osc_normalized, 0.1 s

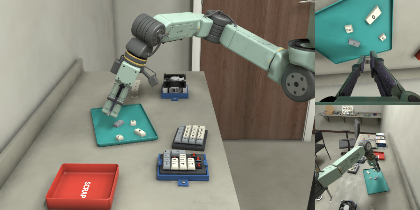R 772 136 77, 43 11 -90, -11 99 7, 14. Base. Camera 467 1071 498, 17 -91 -39, -98 -18 -1

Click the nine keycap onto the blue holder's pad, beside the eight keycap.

[-0.070, 0.052, 0.001, 0.151, 0.015, -0.217, 0.83, 0.000, 0.000, 0.000]
